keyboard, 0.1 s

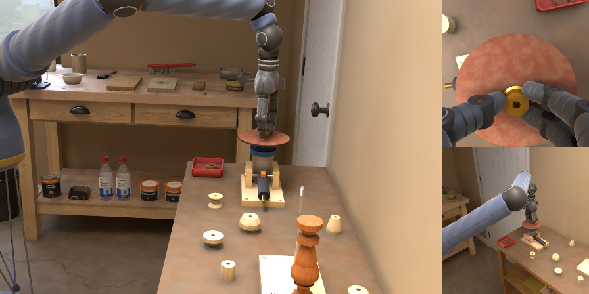R 143 451 1507, 0 100 0, 27 -1 96, 16, tips 0 -21 176, 15 17 178, -15 18 178. Base. Camera 1504, 1 32 95, 100 -4 0

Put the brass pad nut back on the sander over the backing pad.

> e9 x15
